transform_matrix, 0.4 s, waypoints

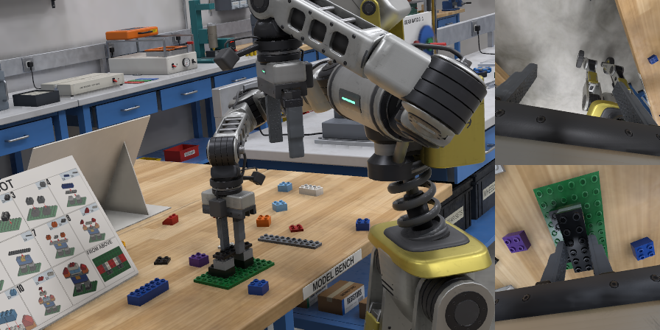R 324 -202 62, 0 0 -100, -63 77 0, 31. L 311 290 380, 0 0 -100, 0 -100 0, 110. Base. Camera 594 1448 628, -18 -96 -23, -97 21 -8
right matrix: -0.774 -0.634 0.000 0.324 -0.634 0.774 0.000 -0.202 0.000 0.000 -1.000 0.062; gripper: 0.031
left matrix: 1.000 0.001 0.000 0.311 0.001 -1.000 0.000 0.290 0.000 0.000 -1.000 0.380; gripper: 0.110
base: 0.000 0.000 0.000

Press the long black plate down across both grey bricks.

right matrix: -0.772 -0.636 0.004 0.324 -0.636 0.772 0.005 -0.202 -0.006 0.001 -1.000 0.052; gripper: 0.021
left matrix: 1.000 0.001 0.000 0.310 0.001 -1.000 0.000 0.290 0.000 0.000 -1.000 0.380
